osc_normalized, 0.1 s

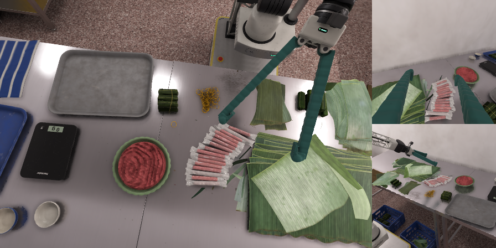R 894 -145 261, 76 -24 -60, -38 -92 -11, 190. Camera 1057 -339 789, -31 -2 -95, -15 99 2

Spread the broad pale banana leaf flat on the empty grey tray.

[0.046, 0.127, -0.001, 0.024, 0.016, -0.035, -1.00]
